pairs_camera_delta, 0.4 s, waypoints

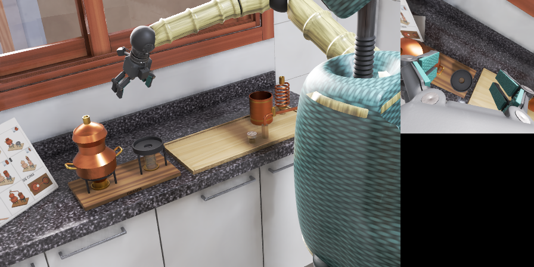R -244 -161 1777, -28 60 75, 74 -36 56, 112. Base. Camera 1896, -9 -89 -45

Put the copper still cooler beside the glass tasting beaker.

position x=+120 y=-21 z=+82 rotation rx=-0.3 ry=+2.2 rz=+0.7 grip=+1 | base forward=+0 left=+0 turn_left=+0.0
